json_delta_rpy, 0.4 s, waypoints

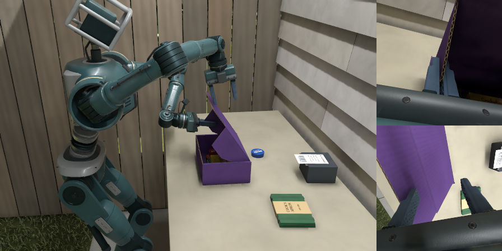R 504 -73 1113, 21 0 -98, 98 -1 21, 68. L 484 73 950, 99 1 -15, 1 -100 1, 3. Base. Camera 261 -1345 1547, 7 92 -39, 100 -9 -1

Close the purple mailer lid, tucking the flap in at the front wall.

{"right": {"position": {"x": -28.7, "y": -1.0, "z": -52.6}, "rotation": {"roll": 0.2, "pitch": 6.3, "yaw": 0.0}}, "left": {"position": {"x": 0.4, "y": -0.3, "z": 0.3}, "rotation": {"roll": 0.5, "pitch": 0.2, "yaw": 0.8}, "grip": 0.00}}
